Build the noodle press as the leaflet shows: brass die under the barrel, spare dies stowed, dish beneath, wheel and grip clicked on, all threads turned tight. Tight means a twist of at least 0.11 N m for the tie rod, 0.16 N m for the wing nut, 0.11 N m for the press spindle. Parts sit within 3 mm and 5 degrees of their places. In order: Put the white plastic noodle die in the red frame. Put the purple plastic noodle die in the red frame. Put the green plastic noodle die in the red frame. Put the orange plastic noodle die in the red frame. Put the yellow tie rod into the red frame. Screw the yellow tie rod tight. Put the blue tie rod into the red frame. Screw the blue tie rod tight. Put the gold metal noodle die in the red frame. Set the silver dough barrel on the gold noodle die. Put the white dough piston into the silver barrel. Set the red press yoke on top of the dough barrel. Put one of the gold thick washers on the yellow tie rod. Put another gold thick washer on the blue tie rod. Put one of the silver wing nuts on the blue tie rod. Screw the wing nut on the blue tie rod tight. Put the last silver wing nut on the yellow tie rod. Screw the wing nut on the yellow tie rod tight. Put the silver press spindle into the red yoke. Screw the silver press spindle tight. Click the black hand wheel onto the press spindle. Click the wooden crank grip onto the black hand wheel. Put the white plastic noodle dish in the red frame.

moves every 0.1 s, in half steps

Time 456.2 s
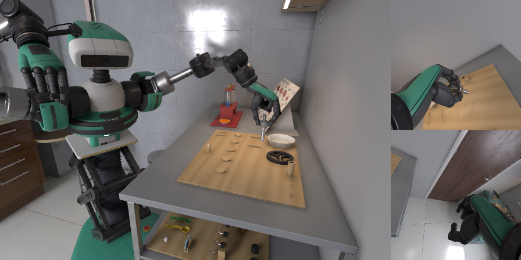C520 R426529371503600496568495427017t517524606i517570608m506543574r490540566l479539559e331521384 L556555427501600499401501513021t515470624i524435625m507435625r490457556l478458551e508516513

L399440502502484501500
L398440500502482501500
L398440500500482500500
L399440499502484501500
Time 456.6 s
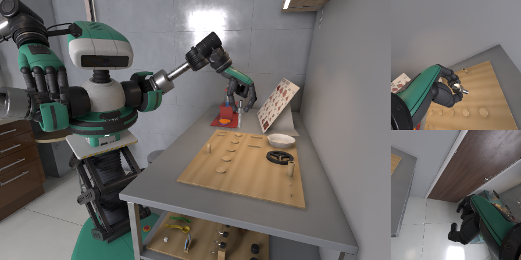C520 R425529371504600496568495427017t517524606i517570608m506543574r490540566l479539559e332521384 L535543427501600499400501501021t515470624i524435625m507435625r490457556l478458551e504508513

L401440500502484501500e467458483
L398440500500484503500e464456480
L403444500500484503500e466462479
L415450499502486501500e467470477
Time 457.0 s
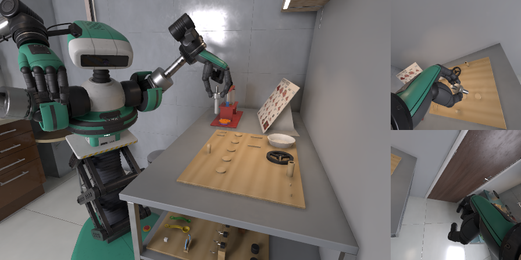C520 R425529371504600496568495427017t517524606i517570608m506543574r490540566l479539559e331521384 L516531427501600500401501490021t515470624i524435625m507435625r490457556l478458551e497500510

L440464500502490501500e476480482
L472482500e488490493
hold
hold
